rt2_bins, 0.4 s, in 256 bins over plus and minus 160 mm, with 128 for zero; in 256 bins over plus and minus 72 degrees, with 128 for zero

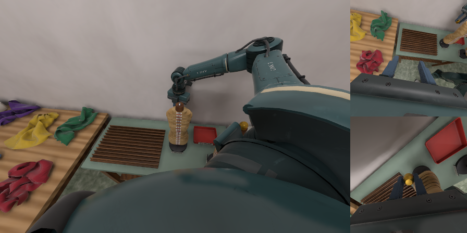R 453 -381 961, 0 1 -100, -94 -34 0, 28. L 450 249 1178, 40 -50 -77, -78 -63 0, 53. Base. Head -40 47. Camera 90 -51 1431, 52 -44 -74, -64 -76 0

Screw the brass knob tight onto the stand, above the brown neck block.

0 128 128 216 128 127 196 202 128 128 128 128 128 128 133 128 128 128 128 128
